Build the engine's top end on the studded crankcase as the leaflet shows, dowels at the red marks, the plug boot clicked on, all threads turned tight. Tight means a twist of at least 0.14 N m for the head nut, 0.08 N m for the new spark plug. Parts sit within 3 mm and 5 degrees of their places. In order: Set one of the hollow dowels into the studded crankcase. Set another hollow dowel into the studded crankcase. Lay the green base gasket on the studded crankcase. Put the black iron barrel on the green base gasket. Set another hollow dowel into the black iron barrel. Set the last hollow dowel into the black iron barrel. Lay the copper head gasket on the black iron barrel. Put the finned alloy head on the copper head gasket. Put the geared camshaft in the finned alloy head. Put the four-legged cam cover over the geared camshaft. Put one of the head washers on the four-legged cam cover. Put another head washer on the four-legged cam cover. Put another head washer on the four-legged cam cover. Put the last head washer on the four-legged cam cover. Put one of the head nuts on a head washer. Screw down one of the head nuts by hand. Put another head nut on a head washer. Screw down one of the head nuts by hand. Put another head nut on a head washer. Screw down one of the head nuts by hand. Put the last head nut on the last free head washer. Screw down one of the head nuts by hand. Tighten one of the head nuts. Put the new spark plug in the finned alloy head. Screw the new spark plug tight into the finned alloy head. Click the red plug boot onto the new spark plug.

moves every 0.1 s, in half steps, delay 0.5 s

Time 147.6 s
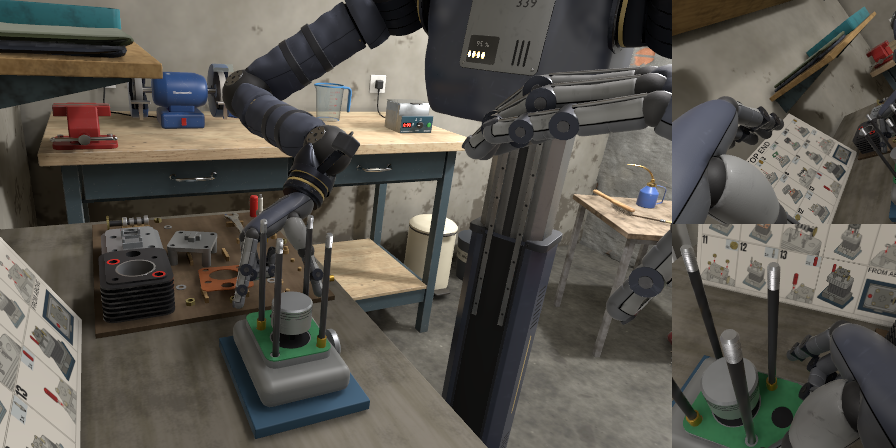C522 R489581399521584450408499460065t515493624i515601625m507543574r490540566l478539560e462534503 L536523323449576540560565453096t515512623i521394624m504394625r487393622l472396602e615520352

R500442500e484476491
R500442500e485474489
R500442500e487478489
R500440500e488480490
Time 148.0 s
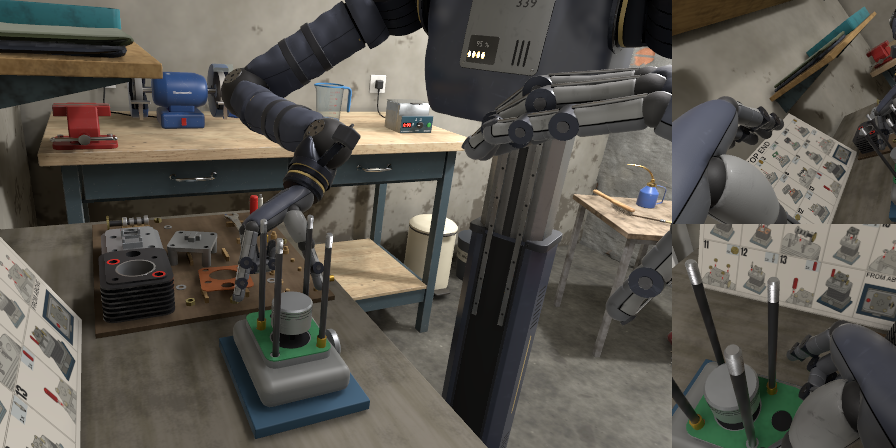C522 R489577399521584450408499460065t515493624i515601625m507543574r490540566l478539560e462533503 L536523323449576540560565453096t515512623i521394624m504394625r487393622l472396602e615520352

R500442500e490480486
R500446500e489478488
R500456500e491482489
R500470500
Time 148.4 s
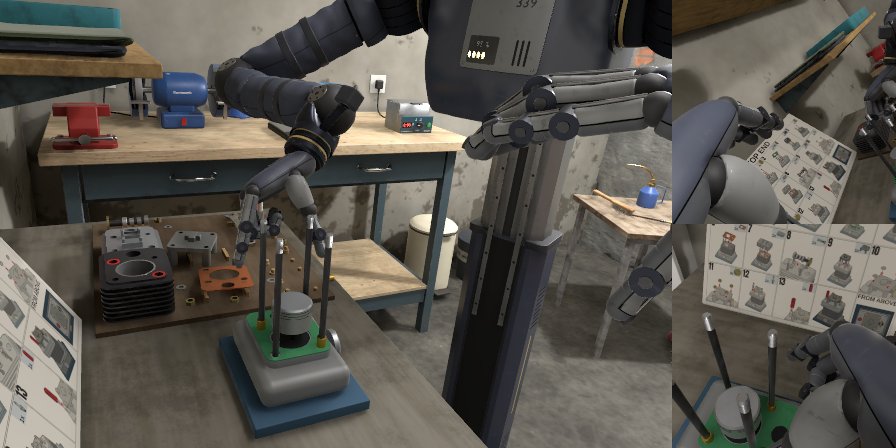C522 R489566399521584450408499460065t515493624i515601625m507543574r490540566l478539560e459528501 L536523323449576540560565453096t515512623i521394624m504394625r487393622l472396602e615520352

R502484501
R500494500
hold
hold
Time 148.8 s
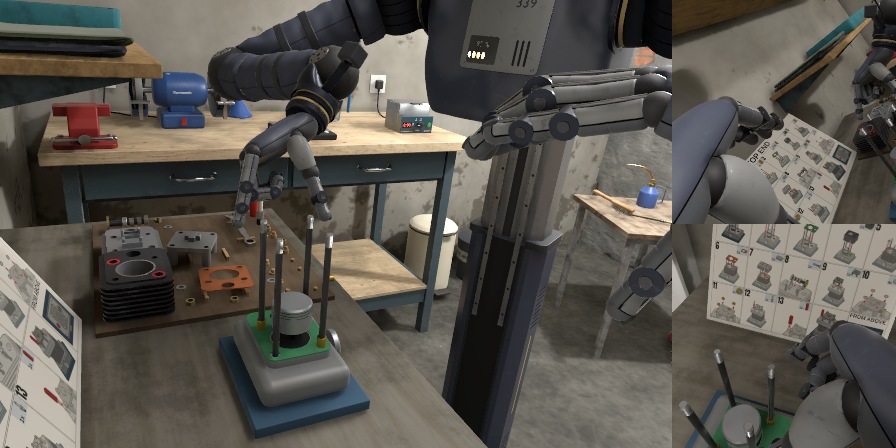C522 R489552399521584450408499460065t515493624i515601625m507543574r490540566l478539560e456524499 L536523323449576540560565453096t515512623i521394624m504394625r487393622l472396602e615520352

hold
Rm499500504r500500501
Rt500498500i502502500m499503521r500499514l501499504
Rt500496499i505504499m498524542r498511539l501501526
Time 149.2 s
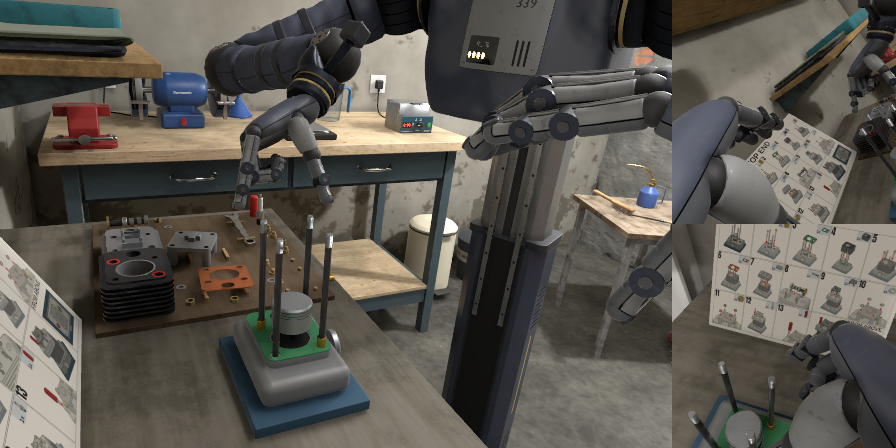C522 R489548399521584450408499460065t515493624i515601625m507543574r490540566l478539560e455522498 L536523323449576540560565453096t515512623i521394624m504394625r487393622l472396602e615520352

Rt500496499i505504499m498555544r495544553l497524546
Rt500497499m499552528r496567538l492560538
Rm500537509r499549516l492562515
Rm500517500r502526500l496536498
Rr502509499l500512495
Rl501504498
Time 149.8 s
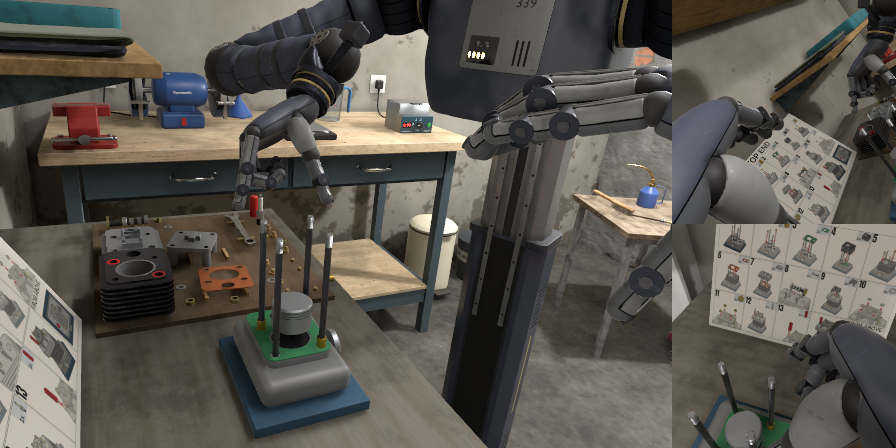C522 R489548399521584450408499460066t515491624i517601625m506544588r490538575l479538563e455522498 L536523323449576540560565453096t515512623i521394624m504394625r487393622l472396602e615520352

hold
hold
Rl500501500
Rl500501499
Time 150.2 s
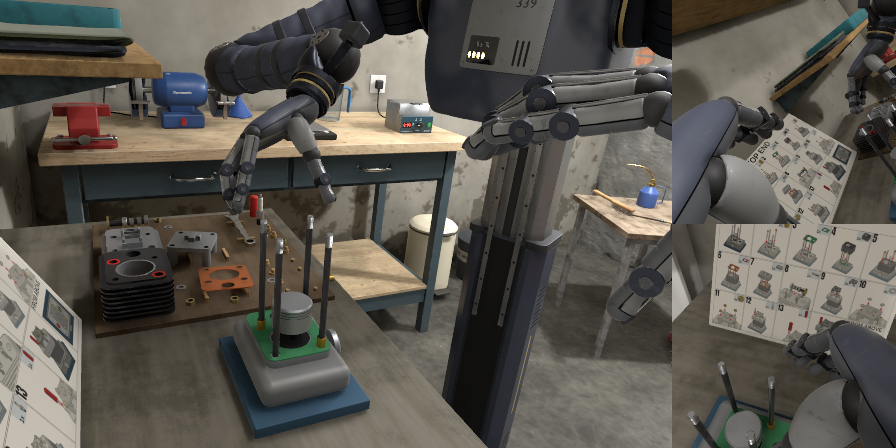C522 R489548399521584450408499460096t515488623i521603625m504603626r487601623l471599605e455522498 L536523323449576540560565453096t515512623i521394624m504394625r487393622l472396602e615520352

Rl500502499
hold
Rl500501500
hold
R492504504502500501500
R478508510503500503500
R456516520509500505500
R439526529513500506500
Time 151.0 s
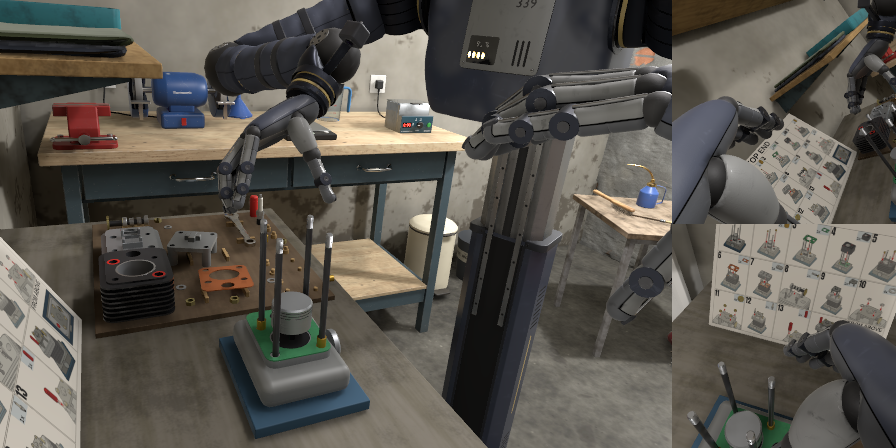C522 R489548399521584450408499460096t515488623i521603625m504606625r488607622l472605602e455522498 L536523323449576540560565453096t515512623i521394624m504394625r487393622l472396602e615520352

R426530536517500507500e488468551
R419534539520500508500
R417534539520500508500
R419534539520500508500
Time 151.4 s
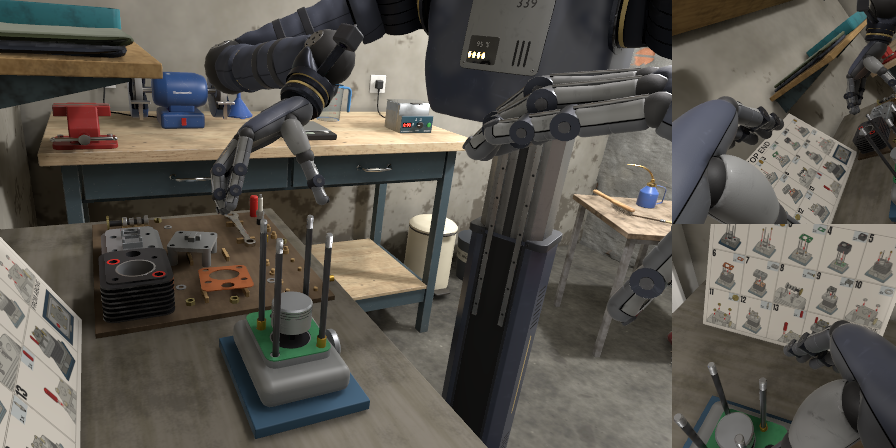C522 R486550401520585452408499460096t515488623i521603625m504606625r488607622l472605602e455522500 L536523323449576540560565453096t515512623i521394624m504394625r487393622l472396602e615520352

R417534539520500508500
R417534539520500508500
R419538538520500508500
R422540534520500508500e496484511
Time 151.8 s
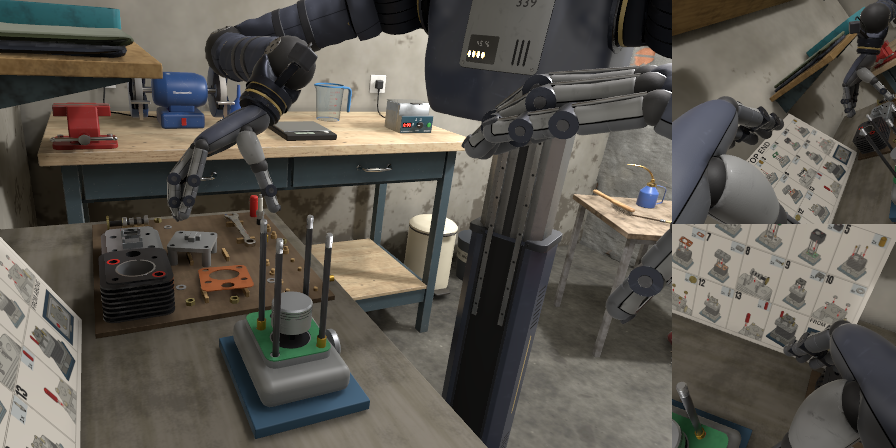C522 R469557409515592464408499460096t515488623i521604625m504606625r488607622l472605602e453516510 L536523323449576540560565453096t515512623i521394624m504394625r487393622l472396602e615520352

R432544529517500507500
R447546521511500505500
R470546516507500504500
R487538507
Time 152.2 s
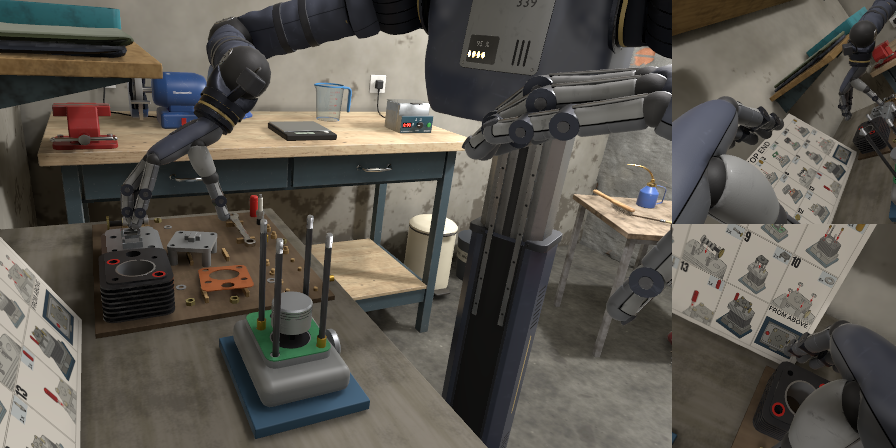C522 R451565418509597479408500460096t515488623i521604625m504606625r488607622l472605602e453512517 L536523323449576540560565453096t515512623i521394624m504394625r487393622l472396602e615520352

R497524501
R500510500500500500500
hold
hold
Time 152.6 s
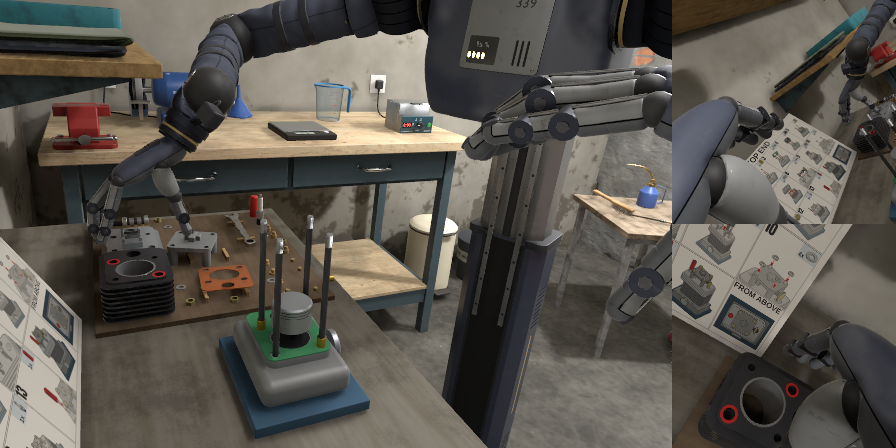C522 R437575424505599490408500460096t515488623i521604625m504606625r488607622l472605602e453510519 L536523323449576540560565453096t515512623i521394624m504394625r487393622l472396602e615520352

hold
hold
hold
hold
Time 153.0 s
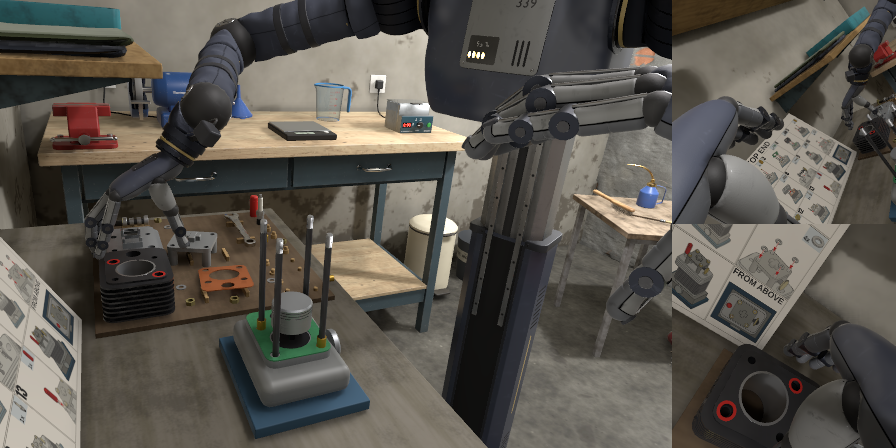C522 R436579425504599490409500460096t515488623i521604625m504606625r488607622l472605602e453512519 L536523323449576540560565453096t515512623i521394624m504394625r487393622l472396602e615520352

hold
R493512502
R488526505
R488534505
R489534503
R491528501
R495522503
R499514502i500502499
hold
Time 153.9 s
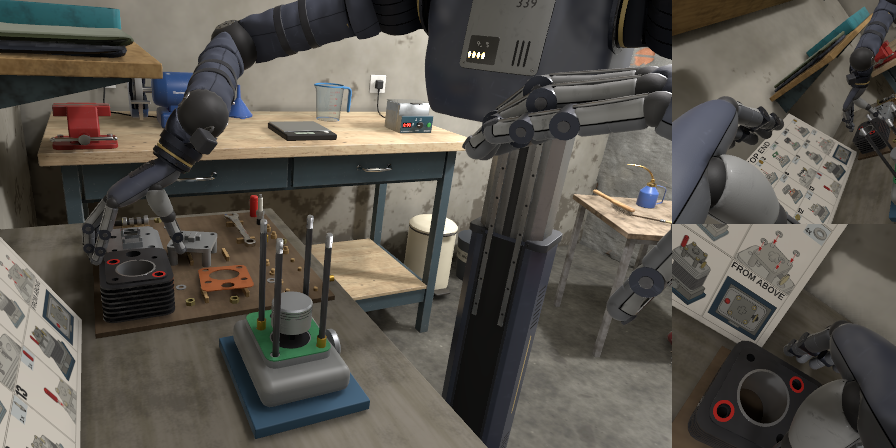C522 R435583425504599490409500460096t515488623i521604625m504606625r488607622l472605602e453513519 L536523323449576540560565453096t515512623i521394624m504394625r487393622l472396602e615520352

hold
Ri501502499
Rt500510502i500499501m500495500r500495499l500497502
hold
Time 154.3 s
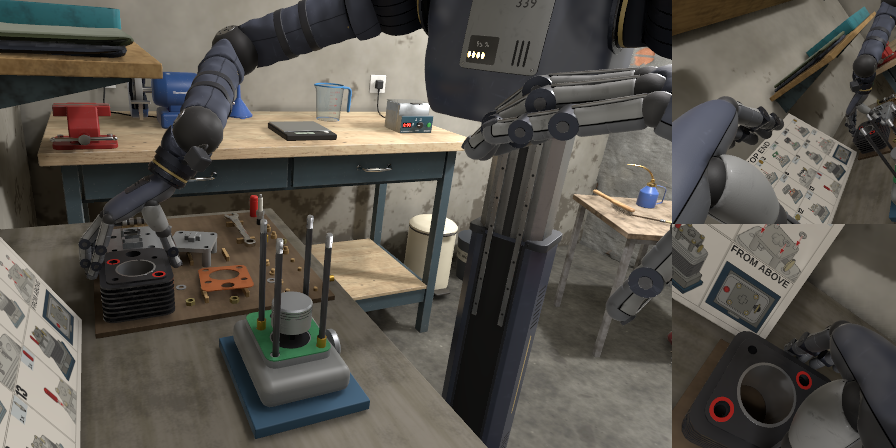C522 R433589426504599490409500459096t515488623i521605625m504606625r488607622l472605602e454515518 L536523323449576540560565453096t515512623i521394624m504394625r487393622l472396602e615520352

Rt500504501i500499500m500495500
Rt500504501i500496501m500499500l500495502
Rt500519503i500489504m500496501r500496501l500496502
Rt501535502i500482504m500492501r500494501
Rt502547499i500477504m500488500r500493501
Rt502545499
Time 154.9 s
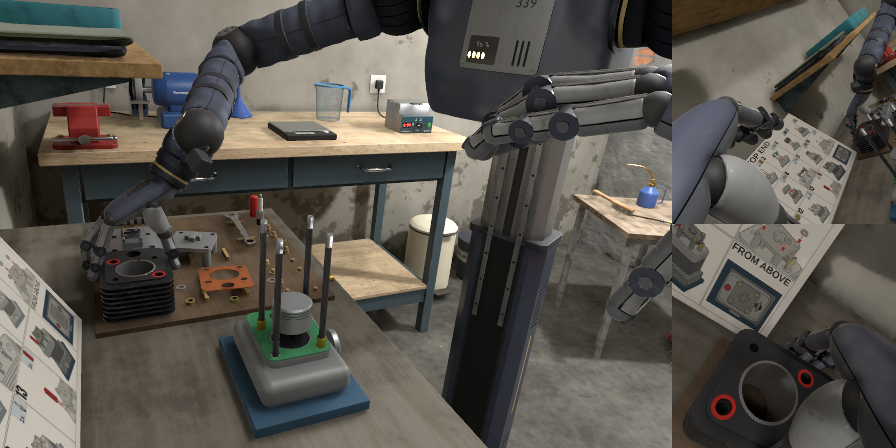C522 R433589426504599490409500460096t515492624i521606624m504603625r488603621l472602603e454516518 L536523323449576540560565453096t515512623i521394624m504394625r487393622l472396602e615520352

Ri499477504m500488500
Rr500492502
hold
hold
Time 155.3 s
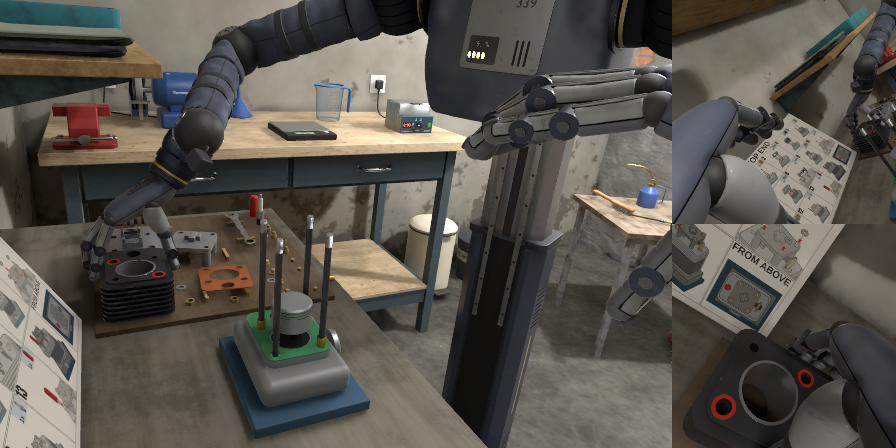C522 R433589426504599490409500459095t515493624i521603625m504602626r488602621l472599605e454516518 L536523323449576540560565453096t515512623i521394624m504394625r487393622l472396602e615520352

R498492499t501543499r500493501
R499482497
R500468494
R504456487
R514456475499498502500
R526460462t499543499r501493501e493496469
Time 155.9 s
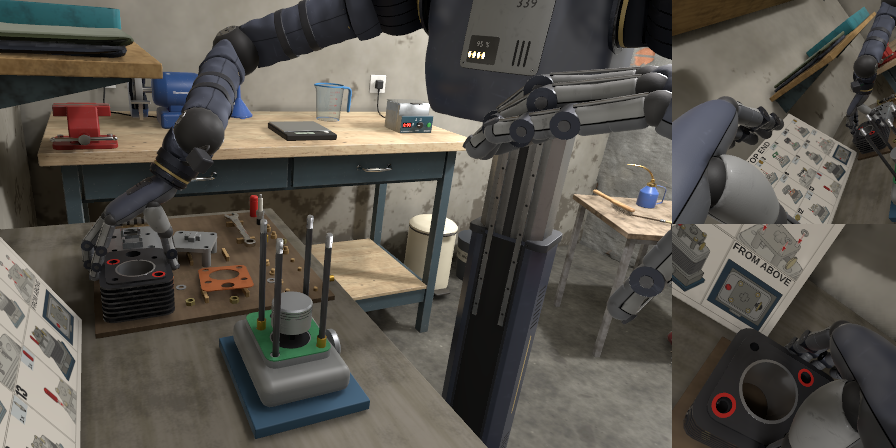C522 R433589426504599490409500459094t516494624i521604625m504602625r488602622l472599605e454516518 L536523323449576540560565453096t515512623i521394624m504394625r487393622l472396602e615520352

R532466445500496500500e493502454
R533474435500494500500e497510442
R537482430500494500500e501516437
R537486430499494502500e504514434
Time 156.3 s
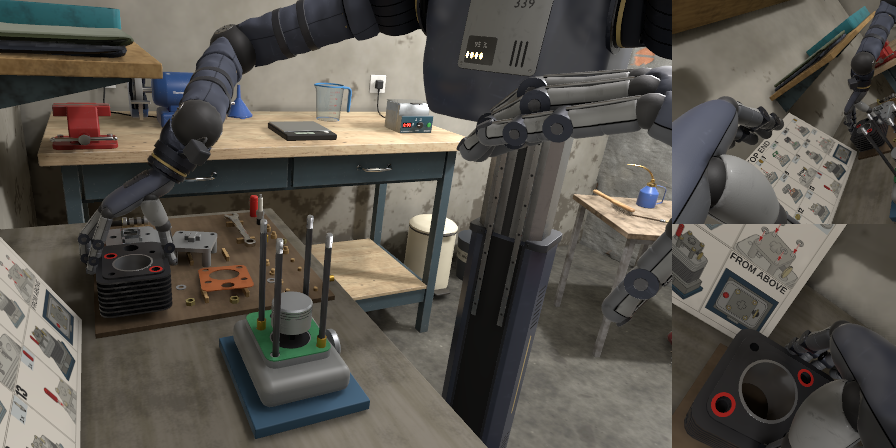C522 R433586425505599491409501460094t516494624i520604625m503602625r487602622l472598605e454514518 L535523323449576540560564453096t515512623i521394624m504394625r487393622l472396602e615520352

R539490430499494502500e506514433
R538492432498494499500e510514434
R537492430498492499500e512512435
R535492429499492502500e515508433
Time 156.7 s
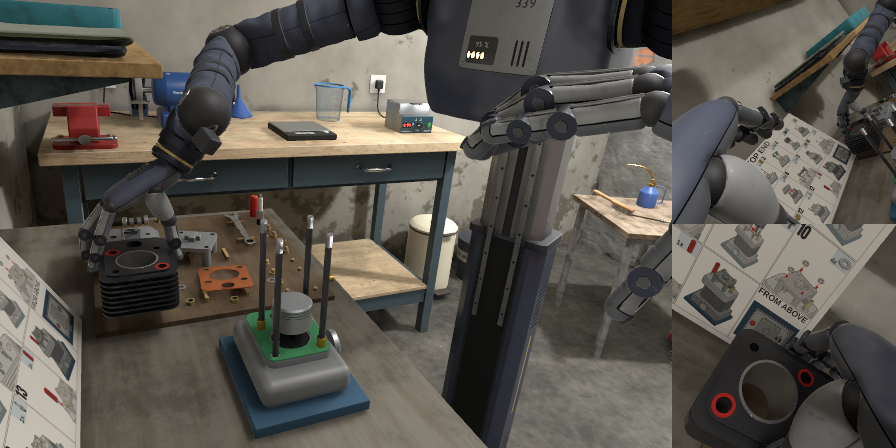C522 R439579414505599491410501457094t515494624i520604625m503602625r487602621l472598605e453516509 L535523323449576540560564453096t515512623i521394624m504394625r487393622l472396602e615520352

R537494430499494502500e518506430
R538498432497494501500e521506433
R537504434498494499500e526510437
R537512436500494500500t498543499i500476504m501487501e530512436
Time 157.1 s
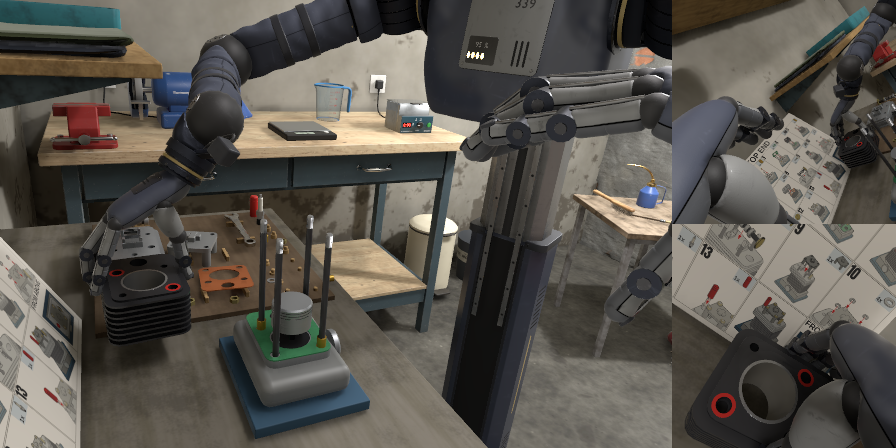C522 R447579398505599491412501453094t515494624i520604625m503602625r487602621l472598605e454519494 L535523323449576540560564453096t515512623i521394624m504394625r487393622l472396602e615520352

R532518443500494500500e531510443
R529522453e529510453
R520524469497498501500e525512468
R511526485e517512480
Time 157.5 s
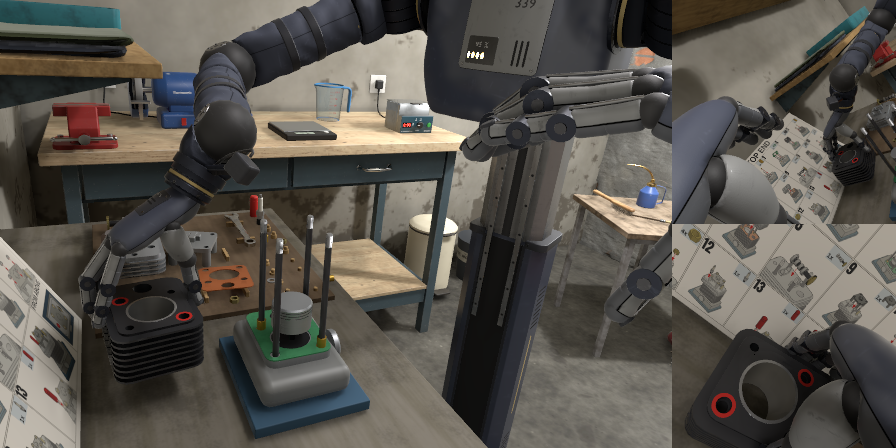C522 R454580382505599491414500448094t515494624i520604625m503603625r487603621l472598605e458521479 L535523323449576540560564453096t515512623i521394624m504394625r487393622l472396602e615520352

R503520497e511510493
R501512503e505508497
R501502503t501543499r501492502l499499501e500502500
hold
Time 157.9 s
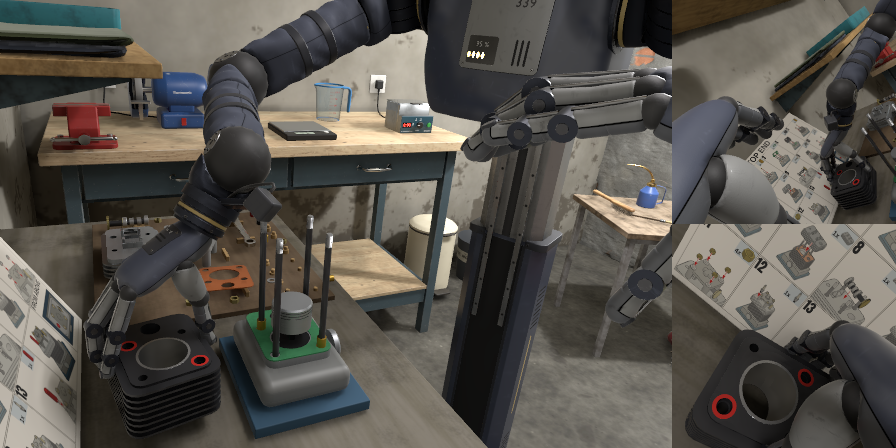C522 R461585369506600492417501445094t514494624i521604625m504603626r488603621l472598605e465524467 L535523323449576540560564453096t515512623i521394624m504394625r487393622l472396602e615520352

hold
Rt502542499r500493501l501500500
R501506503t501532502i500482504m500490501r500495501l500501500
Rt500511502i500494502m500497501r500498500
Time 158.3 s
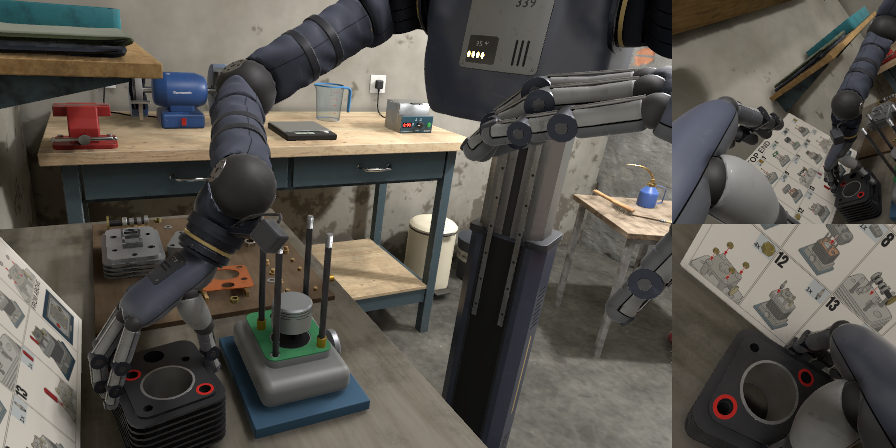C522 R462591367506599491417500444094t513494624i521604625m504603626r488603621l472598605e468527464 L535523323449576540560564453096t515512623i521394624m504394625r487393622l472396602e615520352

Rt500499500i500501500m500501500r500501500
Rt500498500i500501500m500502500r500502500l499502499
Rt500498500i500501500l499503498
Rt500499500i500501500r500502500
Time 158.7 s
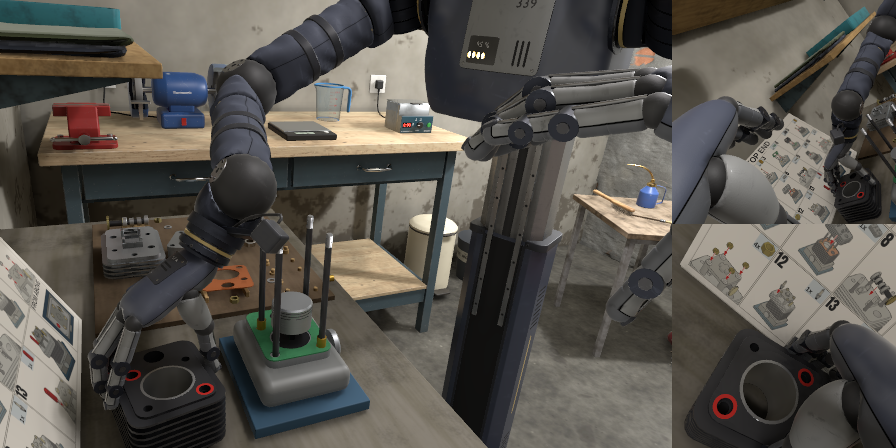C522 R462591367506599491417500444094t514494624i521604625m504603626r488603622l472598606e468527464 L535523323449576540560565453096t515512623i521394624m504394625r487393622l472396602e615520352

Rr500501500l500503498
hold
Rl499504498
hold
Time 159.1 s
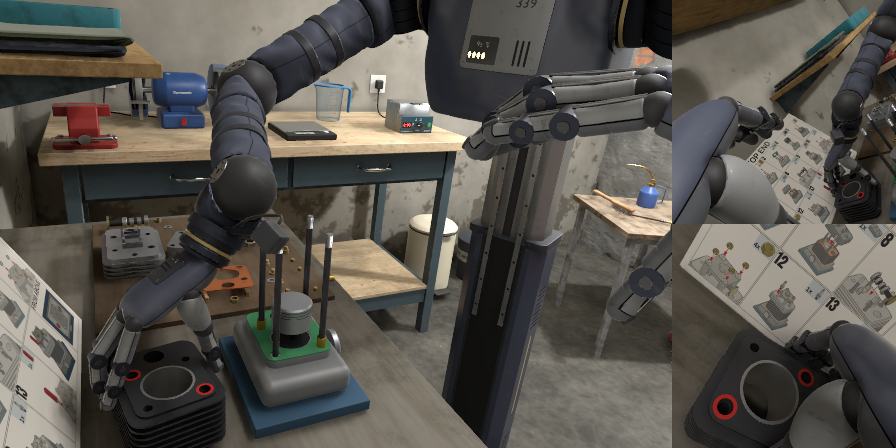C522 R462591367505599491417500444096t514491624i521607624m504605626r488605621l472597606e468527464 L536523323449576540560565453096t515512623i521394624m504394625r487393622l472396602e615520352

Rl498505498
hold
Rl499503498
R499498502m500499500l500499500 L497502501
R499492502l501498501 L487510507501494496500
R499484502l501497502 L472522514501486490500
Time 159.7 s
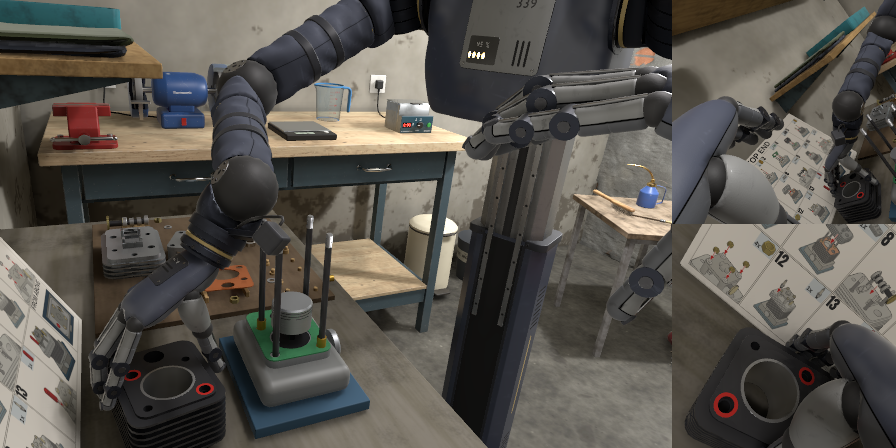C522 R462591367505599491417499445096t514490624i521608623m504606626r488607621l472599605e468527464 L536523323449576540560565453096t515512623i521394624m504394625r487393622l472396602e615520352

R500478500498500499500l501497502 L454536526503478482500
R500478500497498497500l500499501 L439548533505472478500
R497482503494498494500l500501500 L429558539507468477500
R494484506488500492500 L423562539510466476500
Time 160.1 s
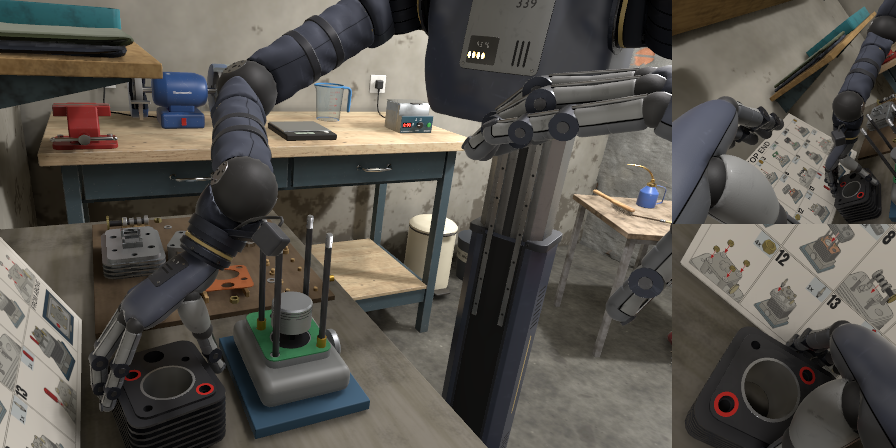C522 R462591367506599491417500444096t514490624i521609623m504606626r488607621l471603603e468527464 L535523323449576540560565453096t515512623i521394624m504394625r487393622l472396602e615520352

R493484508486500491500t500498499i500499500l500505497 L423564539510466474500
R491484508485500489500t501498500m500501500 L424564537512466474500
R488490511485500489500i500499501 L425566537515466478500e474514509
R487498515485500489500t501499500 L426566536517466478500
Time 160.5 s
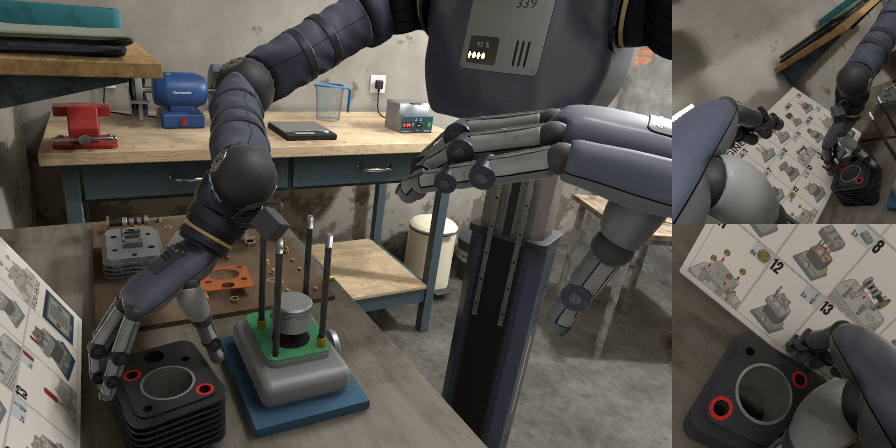C522 R462587367507599490417500444096t514490624i521608623m504606626r488607621l472600605e467526465 L526531328453582534574557465096t515512623i521394624m504394625r487393622l472396602e617525355

R486502517485500489500 L427566534517468478500
R484504518483500488500e487504542 L427568534519468479500
R486506519481500488500 L427570532522466482500
R488508517481500486500 L427572532524466484500
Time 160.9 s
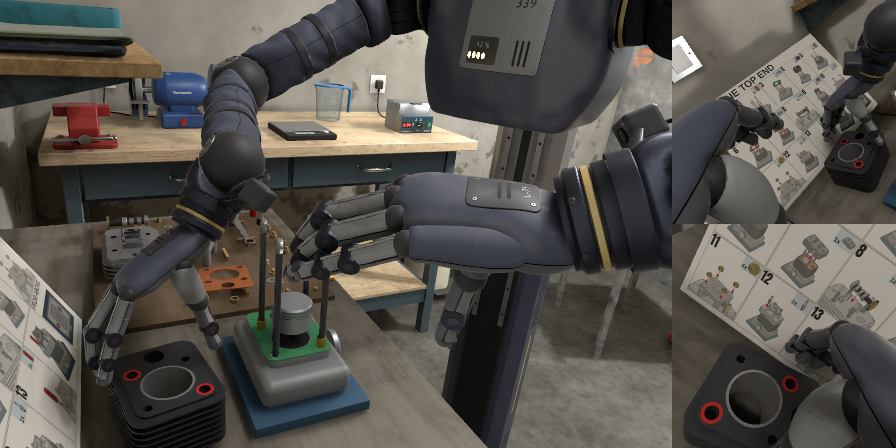C522 R461584368513597480417500444096t514489623i521607624m504605626r488607621l472604602e464526472 L510545336462587530590543489096t515512623i521394624m504394625r487393622l472396602e613531358

R489510515479500485500 L429572532526468485500
R489510513479498487500 L432572531525470487500
R494508513485498489500 L437570528524472491500
R496504507490500493500 L444564526523474493500
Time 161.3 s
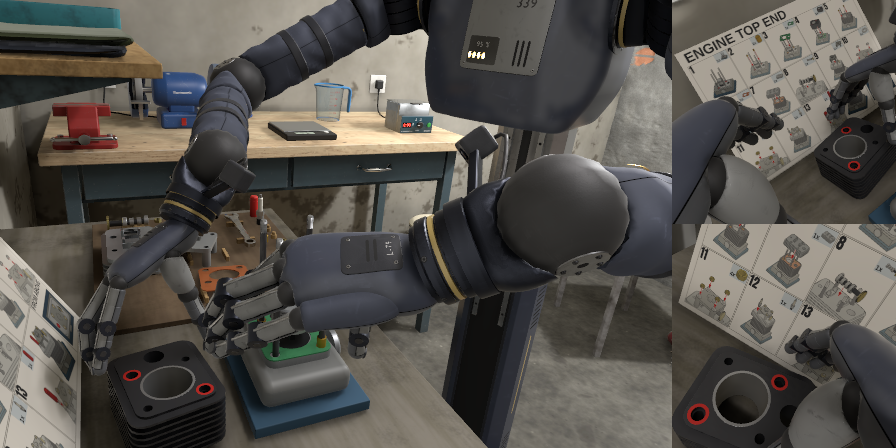C522 R458584371521593469417500444096t515488623i521606624m504606626r488607621l472605602e461527480 L495560344469589534595527517096t515512623i521394624m504394625r487393622l472396602e604533361

R499502504492500493500 L456550520518480495500
R501504504493500496500 L471532512511486497500
L488514505
R502500501498500499500
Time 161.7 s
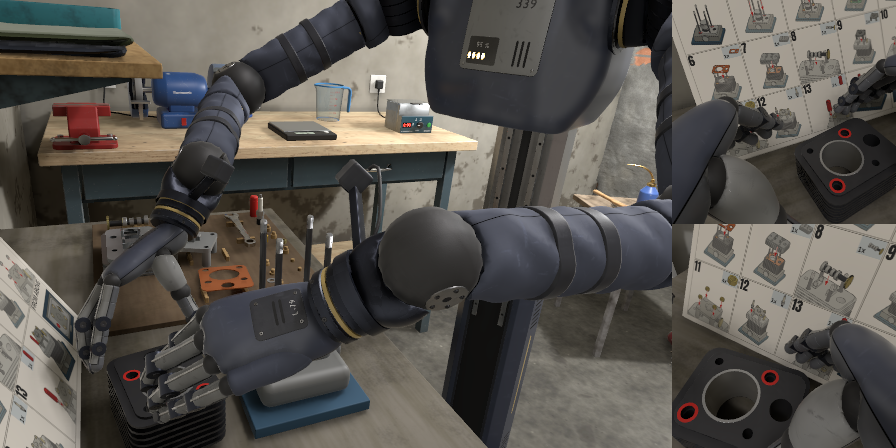C522 R457585374529585457417500444096t515488623i521606624m504606626r488607621l472605602e461530489 L481573350470585543591512540096t515512623i521394624m504394625r487393622l472396602e590537367

hold
hold
R504508495 L496508505
R505516489 L493516510
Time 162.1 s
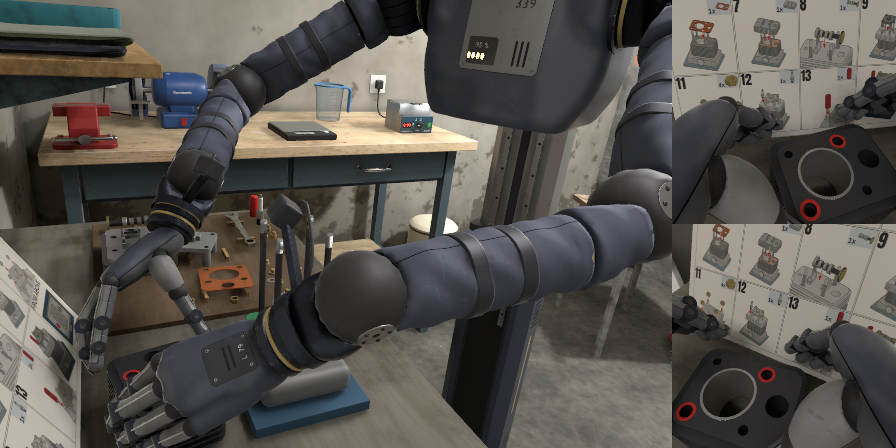C522 R456586375535579450418500443096t515488623i521606624m504606626r488607621l472605602e461531492 L469586356466579551583500556096t515512623i521394624m504394625r487393622l472396602e580538374

R508518488 L491518514
R510516488 L492516512
R507514490 L495516511
R505510491 L495512509
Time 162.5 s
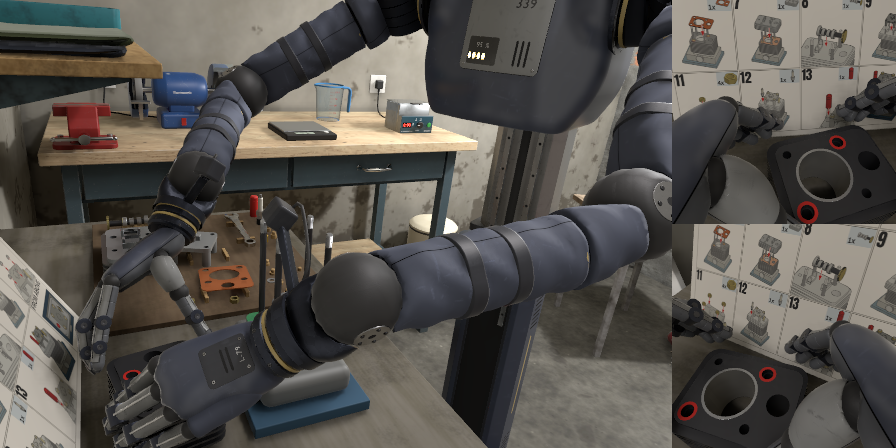C522 R456586375535579449418500443096t515488623i521606624m504606626r488607621l472605602e461531493 L469586356465579551582500557096t515512623i521394624m504394625r487393622l472396602e579538375

R503506497 L498508506
hold
hold
Ri500492501m500496499r500496500l500497502 Lm500504500r500504500l500503502
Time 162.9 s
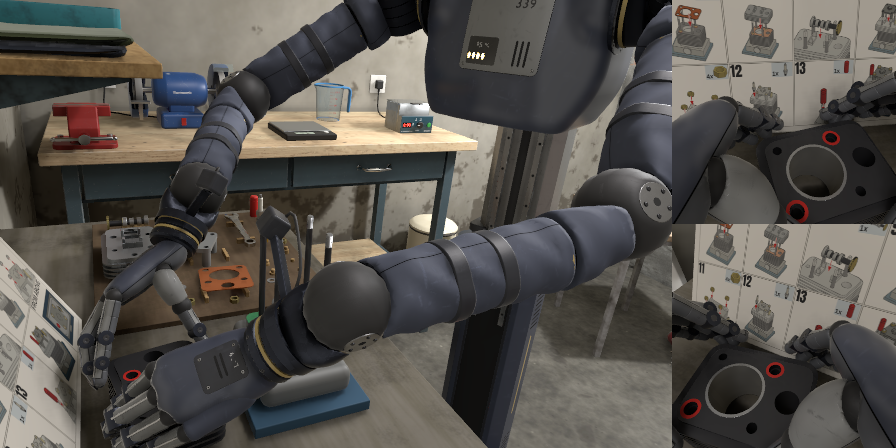C522 R458590373535579450418500443096t515488623i521606624m504606626r488607621l472605602e463534490 L467590358466579551583500556096t515512623i521394624m504394625r487393622l472396602e577539377

Ri500490501r500495500l500496502 Lm500505500r500505500
Ri500496501m500496500r500495500 Lm500505500r500505500l500503502
Ri500499501m500494500r500495500 Lm500505500r500505500l500504502
Rr500495500 Lt500492502i500504501m500502500r500503500l500502501
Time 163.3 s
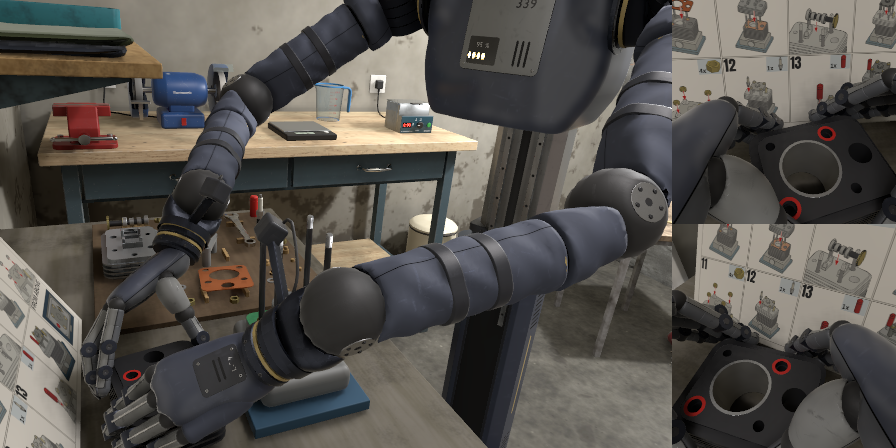C522 R458591372535579449418500443096t515487623i521606624m504606626r488607621l472605602e464535489 L467591360465579551582500557096t515513623i521394624m504394625r487393622l472396602e576540378

R502500501t500508502i500492501m500498500r500499500l500496502 Lt500476505i500512504m500506501
Rt500524505i499485502m500495501r500497501l500495503 Lt500461504i499519504m500510501r500505501
Rt500539504i499478502m500491501r500495501 Lt500458503i499519504m500512501r500507501
Rt500542503i499476502m500488500r500493501 Lt500457502i499523504m500516500l500502501
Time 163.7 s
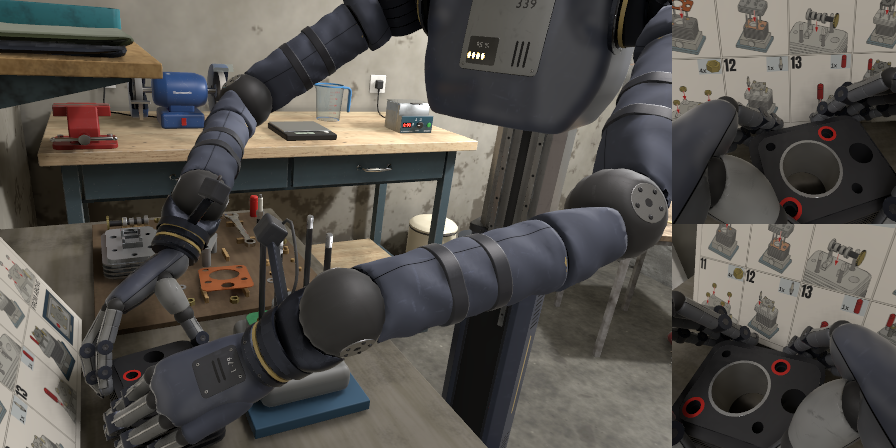C522 R458591372535579450418500443096t515487623i521602625m504602625r488601621l472601604e464535489 L467591360465579551582500557096t515513623i521394624m504398625r488399622l472399604e576540378

Rt500543502i500473501m500485500l500497501 Ll500503501
Ri500472501l500497501
hold
hold
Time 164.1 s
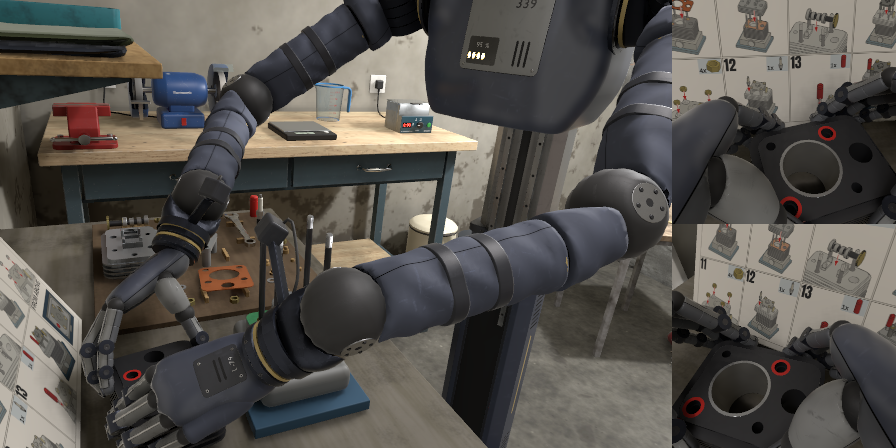C522 R458591372535579449418500443096t516490624i521600625m504601625r488600621l472598606e464535489 L467591360466579551583500556096t516509624i521397625m504398625r487400622l472401605e577540378

R500486500 L498486499
R502468501500502500500 L499470502
R504444501e484478510 L501446503501500503500
R508430507e479470512 L506432506
R515418513498502499500e480472517 L513420511499502502500
R520414517e481476519 L517416514500504500500
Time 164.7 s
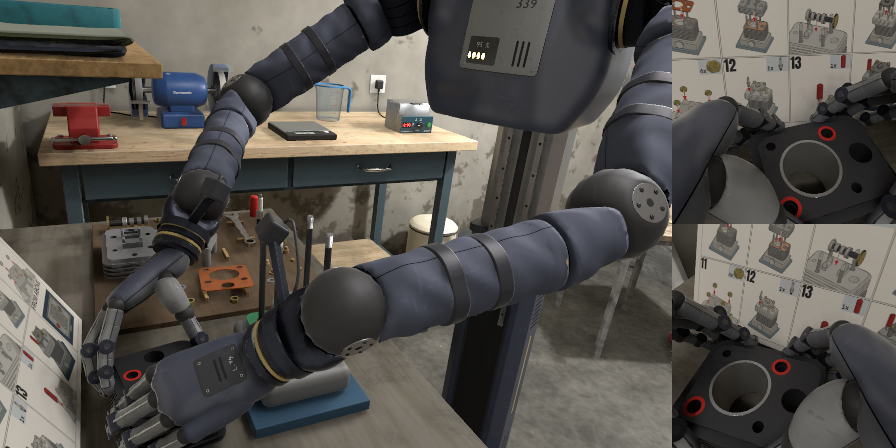C522 R458591372535579450418500443094t516491624i521600625m504601625r487600621l472593607e464535489 L467591360465579551583500556095t516508624i521397625m504399625r487401622l472404606e577540378

R519412519500502500500e482474517 L517414514500504500500e524482470
R519416519500502500500e483472516 L516416516500504500500e522480471
R520414517500502500500e482470511 L517416514500504500500e517478474
R520416517500502500500e485472508 L519416514500504500500
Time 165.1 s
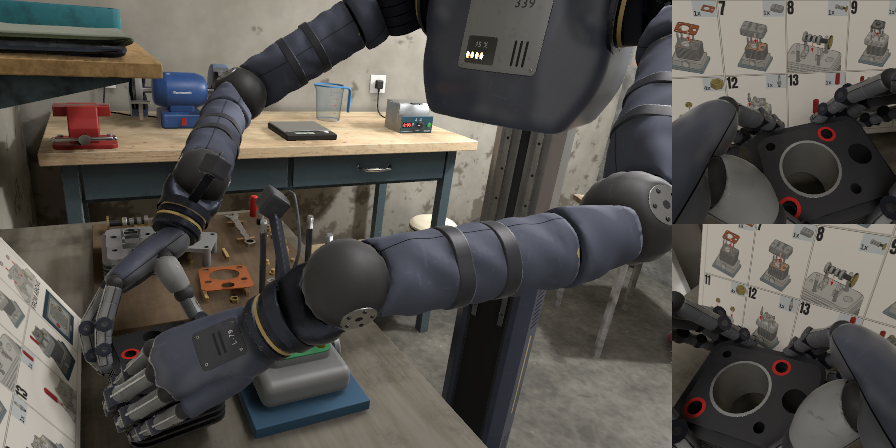C522 R458585372534579450417500444094t514491624i521600625m503601625r487600621l472593607e461531490 L467584360465579551583500556095t515508624i521397625m504399625r487401622l472404606e580539375

R521414519498502499500t501541502m501485500r501492501e485472508 L520414517500504500500t500459502r502507501
R524418522498504499500e486472506 L521418519500506500500
R528420525500504500500e488472505 L524420522500506500500
R533424529500504500500e491474503 L530424526500506500500
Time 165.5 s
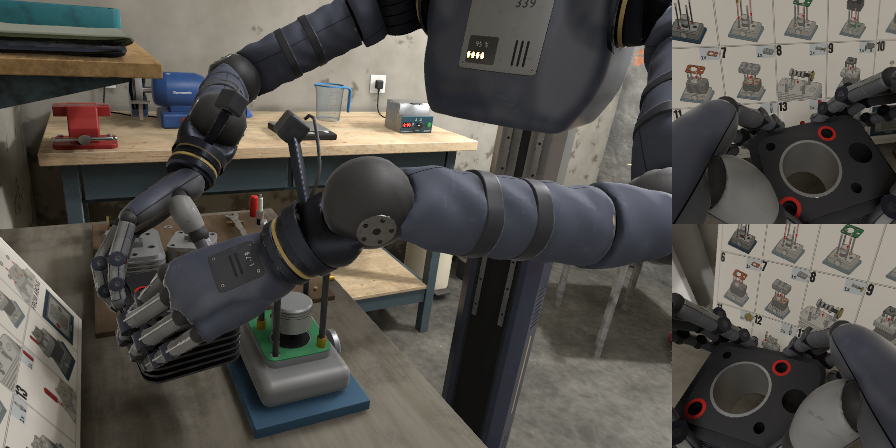C522 R462565375533579448416500446094t514491624i521600625m503601625r487600621l472593607e458526494 L470565363467579552584500554095t515508624i521397625m504399625r487401622l472404606e585536369

R542436538500506500500e492482506 L537434535500508500500
R551450545500508500500e494490506 L546452542500512500500
R554472548500510500500e500502506 L549474545502512501500
R553492546500510500500t502541502e501508509 L546494542502510501500
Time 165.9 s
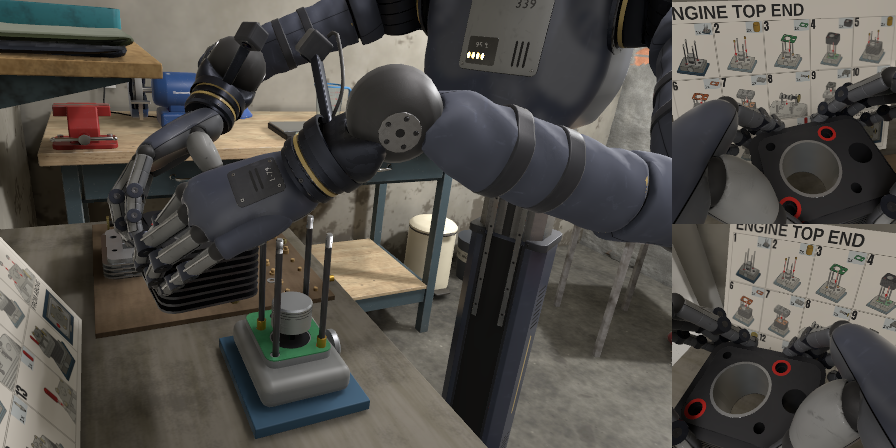C522 R467548379532579447414501449094t514491624i521600625m504601625r487600621l472593607e454520496 L474548367468579553586500551095t515508624i521397625m504399625r487401622l472404606e588531364

R537508535500506500500e504510508 L534508532500508500500
R523512520e504510508 L519512519500506500500
R510508509500500500500e503506505 L508510509
Re499500502
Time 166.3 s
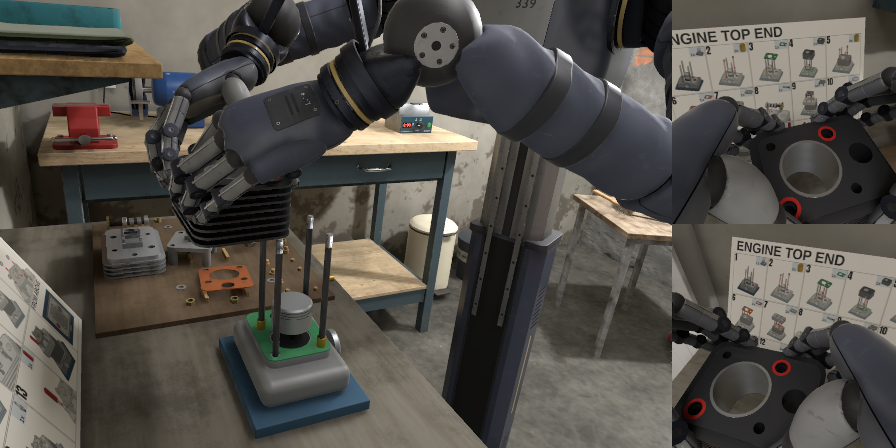C522 R475535387528579446411501454094t514491624i521600625m504600625r487600621l472593607e453517497 L482535374471579554589500546095t515508624i521397625m504399625r487401622l472404606e592529360

R501496503
hold
hold
hold
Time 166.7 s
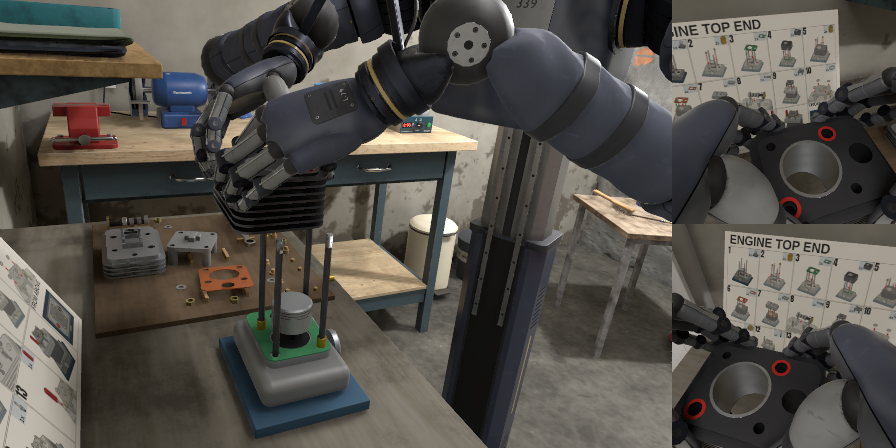C522 R483536394525579444409500459094t514491624i521600625m504600625r487600621l472593607e454519498 L489536380474579556591500542095t515508624i521397625m504399626r487401622l472404606e598531361

R503496503t502540503i499473501 L503496503
hold
hold
R503494503
